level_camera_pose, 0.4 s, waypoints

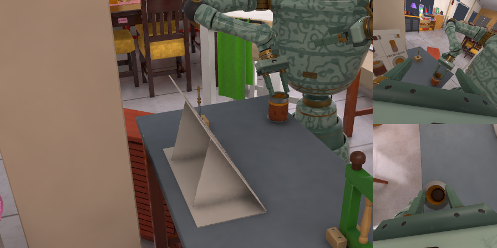R 300 633 1453, 21 83 -52, -93 1 -36, 50. L 398 388 1286, -77 31 56, 58 -4 81, 110. Base. Camera 751, -3 46 89, 100 6 0
R575658613521583448407501464050 L600597572423531556558496581110 B500500500

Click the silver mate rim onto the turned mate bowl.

R575662613
